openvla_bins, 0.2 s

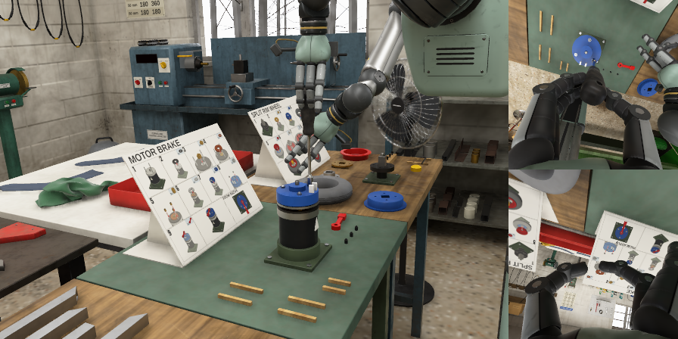R 127 -62 1397, -62 54 57, -25 55 -80, 15, tips 0 -17 129, 23 103 129, 0 15 131, -23 102 130. L 134 -156 1097, 2 96 27, 26 -27 93, 19, tips 0 18 145, 23 -18 146, 0 -18 146, -23 -78 145. Base. Camera 543, -5 -96 -28

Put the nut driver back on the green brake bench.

128 128 128 128 128 128 29 128 128 128 128 128 128 128 128 128 128 128 128 127 114 124 128 128 128 8 128 128 128 128 128 128 128 128 128 128 128 128 128 128 128
